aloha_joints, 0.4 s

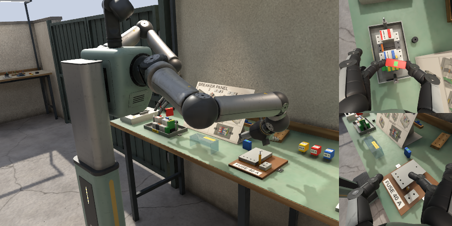R joints 112 119 -117 104 -63 38 118, 353 -479 149, 47 67 -58, 82 -58 -1, 58, tips 0 -38 145, 23 103 129, 0 37 146, -23 103 129. L joints 120 -1 -129 113 -72 11 -6, 464 130 142, 16 44 -88, 95 -32 1, 37, tips 0 29 144, 23 -80 145, 0 -26 146, -23 -78 145. Torso joints 795. Base. Camera -606 -1028 603, 65 70 -29, 72 -69 -6
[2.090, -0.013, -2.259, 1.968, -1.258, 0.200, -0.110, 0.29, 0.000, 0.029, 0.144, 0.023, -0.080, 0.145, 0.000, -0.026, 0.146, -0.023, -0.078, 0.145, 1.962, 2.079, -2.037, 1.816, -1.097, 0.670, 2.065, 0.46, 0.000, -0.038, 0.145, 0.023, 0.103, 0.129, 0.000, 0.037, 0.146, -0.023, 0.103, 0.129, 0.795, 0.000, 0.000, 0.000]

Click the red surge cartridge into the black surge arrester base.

[2.066, 0.101, -2.301, 1.929, -1.296, 0.276, 0.008, 0.18, 0.000, -0.003, 0.131, 0.023, -0.080, 0.144, 0.000, 0.020, 0.121, -0.023, -0.078, 0.145, 1.961, 2.079, -2.037, 1.815, -1.098, 0.670, 2.064, 0.46, 0.000, -0.039, 0.144, 0.023, 0.104, 0.129, 0.000, 0.038, 0.146, -0.023, 0.102, 0.129, 0.795, 0.000, 0.000, 0.000]
